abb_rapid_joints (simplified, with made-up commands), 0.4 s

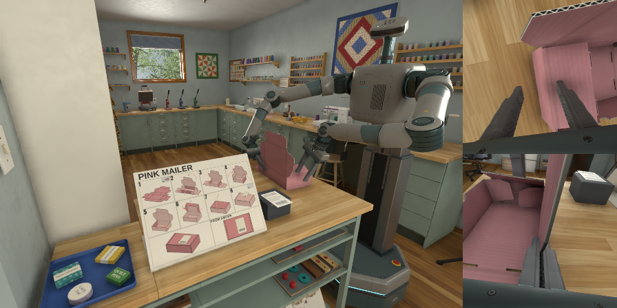R joints 77 43 -133 67 -164 -56 44, 616 -234 49, 6 91 -42, 100 -7 0, 3. L joints 68 28 -92 110 -121 64 83, 557 -4 84, 18 -35 -92, -7 -94 34, 57. Torso joints 818. Base. Camera 1345 822 544, -41 -86 -30, -90 44 -1
T_ROB_R: MoveAbsJ [76.7,43.5,-132.5,67.1,-164.0,-55.7,43.6], v10, fine, tool0;
T_ROB_R: g_MoveTo 2.5;
T_ROB_L: MoveAbsJ [67.9,28.3,-91.7,109.7,-121.3,63.8,82.8], v10, fine, tool0;
T_ROB_L: g_MoveTo 56.8;
Set_torso [818.0];
Set_base [0.0,0.0,0.0];

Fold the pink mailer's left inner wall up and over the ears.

T_ROB_R: MoveAbsJ [77.0,43.5,-132.5,68.1,-163.9,-54.3,43.6], v10, fine, tool0;
T_ROB_R: g_MoveTo 0.3;
T_ROB_L: MoveAbsJ [69.6,18.9,-95.5,104.8,-123.5,72.0,87.4], v100, fine, tool0;
T_ROB_L: g_MoveTo 58.2;
Set_base [0.0,-0.1,0.0];
